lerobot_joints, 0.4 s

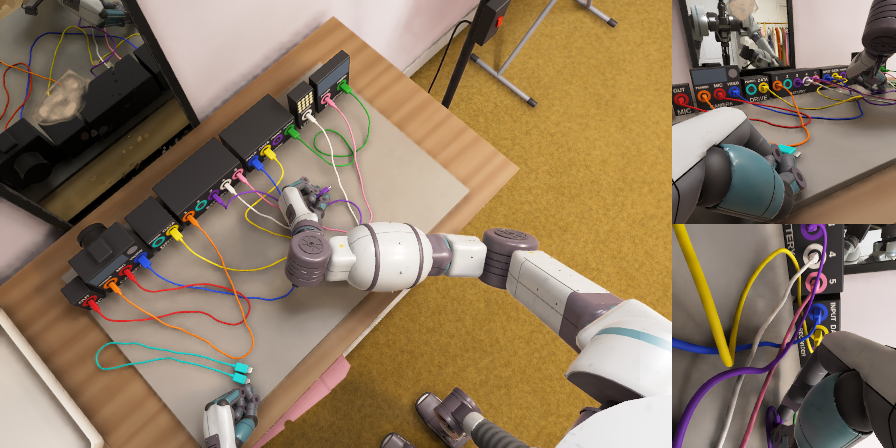R joints 51 21 -47 106 -27 -103 14, 702 -187 29, 5 -77 -64, 100 4 4, 0, tips 21 47 153, 24 74 155, 8 54 92. L joints 2 15 18 126 64 -64 -14, 483 238 -6, 14 -55 -82, -94 18 -29, 0, tips 46 -81 126, 29 -56 79, 7 -50 80. Torso joints 478. Base. Camera 374 84 1095, 22 -22 -95, -70 -71 0
{"right_j1.pos": 51.1, "right_j2.pos": 21.3, "right_j3.pos": -46.6, "right_j4.pos": 105.8, "right_j5.pos": -26.6, "right_j6.pos": -102.5, "right_j7.pos": 14.4, "right_grip.pos": 0, "right_thumb_x.pos": 21.1, "right_thumb_y.pos": 46.7, "right_thumb_z.pos": 152.9, "right_index_x.pos": 23.7, "right_index_y.pos": 74.2, "right_index_z.pos": 155.5, "right_middle_x.pos": 8.4, "right_middle_y.pos": 53.9, "right_middle_z.pos": 92.5, "left_j1.pos": 2.0, "left_j2.pos": 14.6, "left_j3.pos": 18.5, "left_j4.pos": 126.4, "left_j5.pos": 64.1, "left_j6.pos": -64.4, "left_j7.pos": -13.7, "left_grip.pos": 0, "left_thumb_x.pos": 46.3, "left_thumb_y.pos": -80.6, "left_thumb_z.pos": 125.6, "left_index_x.pos": 28.7, "left_index_y.pos": -55.7, "left_index_z.pos": 79.4, "left_middle_x.pos": 7.5, "left_middle_y.pos": -49.8, "left_middle_z.pos": 79.9, "t1.pos": 478.4, "forward.pos": 0.0, "left.pos": 0.0, "turn_left.pos": 0.0}

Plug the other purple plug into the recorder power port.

{"right_j1.pos": 51.4, "right_j2.pos": 21.1, "right_j3.pos": -46.5, "right_j4.pos": 105.3, "right_j5.pos": -26.2, "right_j6.pos": -102.6, "right_j7.pos": 14.1, "right_grip.pos": 0, "right_thumb_x.pos": 24.1, "right_thumb_y.pos": 67.7, "right_thumb_z.pos": 144.9, "right_index_x.pos": 28.7, "right_index_y.pos": 49.2, "right_index_z.pos": 145.5, "right_middle_x.pos": 8.5, "right_middle_y.pos": 53.2, "right_middle_z.pos": 85.6, "left_j1.pos": 2.1, "left_j2.pos": 14.2, "left_j3.pos": 18.3, "left_j4.pos": 124.9, "left_j5.pos": 64.8, "left_j6.pos": -63.8, "left_j7.pos": -14.9, "left_grip.pos": 0, "left_thumb_x.pos": 41.3, "left_thumb_y.pos": -81.4, "left_thumb_z.pos": 126.1, "left_index_x.pos": 28.8, "left_index_y.pos": -55.4, "left_index_z.pos": 80.1, "left_middle_x.pos": 7.5, "left_middle_y.pos": -48.8, "left_middle_z.pos": 80.9, "t1.pos": 477.5, "forward.pos": 0.0, "left.pos": 0.0, "turn_left.pos": 0.0}
